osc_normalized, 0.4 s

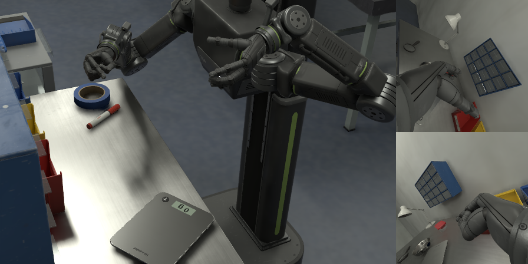R 470 41 240, 6 98 -21, 97 -1 23, 0, tips 18 37 68, 15 40 105, 5 36 63, -8 33 56, -18 32 50. L 339 385 448, 91 -42 -8, -37 -87 32, 81, tips 13 10 103, 18 -89 104, 3 -89 105, -11 -90 102, -24 -88 86. Camera 890 1387 1104, -37 -71 -60, -90 44 3

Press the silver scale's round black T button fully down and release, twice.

[-0.037, 0.253, -0.122, -0.108, -0.139, 0.108, 1.00, 0.000, 0.000, 0.000, 0.000, 0.000, 0.000, 0.000, 0.000, 0.000, 0.000, 0.000, 0.000, 0.000, 0.000, 0.000, 0.000, 0.000, 0.000, 0.000, 0.000, 0.000, -1.00, 0.000, 0.000, 0.000, 0.000, 0.000, 0.000, 0.000, 0.000, 0.000, 0.000, 0.000, 0.000, 0.000, 0.000, 0.000]
